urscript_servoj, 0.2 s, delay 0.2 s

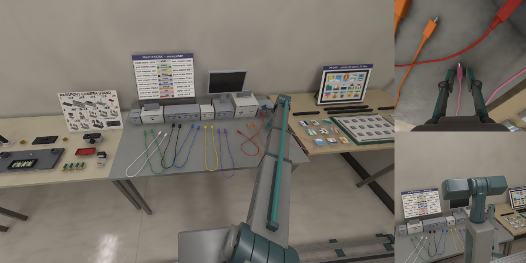R joints 32 86 161 218 2 -85 -71, 769 -433 870, 3 2 -100, 63 -78 0, 25. Torso joints 669. Base. Camera 34 162 1659, 68 -7 -73, -10 -100 0
servoj([0.5508, 1.4976, 0.161, 0.218, 0.0317, -1.4840, -1.2332])
rq_move(189)
set_torso([0.669])
set_base([0.000, 0.000, 0.0000])

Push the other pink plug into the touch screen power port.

rq_move(254)
